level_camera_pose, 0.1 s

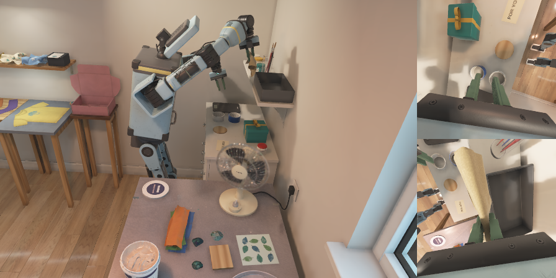R 275 478 1703, 27 96 0, 96 -27 0, 14. L 136 744 1906, 33 93 -15, -94 34 0, 26. Base. Camera 1129, 3 52 86, 100 -6 0
R569619676527596500596473500014 L534686727533593485406534500026 B500500500

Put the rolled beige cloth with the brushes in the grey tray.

R569619676528596500596472500010 B507496500
